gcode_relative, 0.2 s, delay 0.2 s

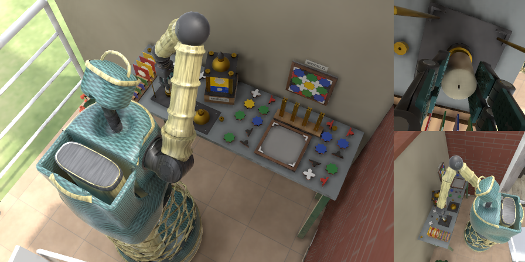R 501 102 114, 0 0 -100, -100 1 0, 36. Base. Camera -401 -694 1678, 40 29 -87, 49 -87 -6

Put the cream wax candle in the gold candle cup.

G91 G1 X0.3 Y0.9 Z-10.4 A0.0 B0.0 C0.0 S32.7
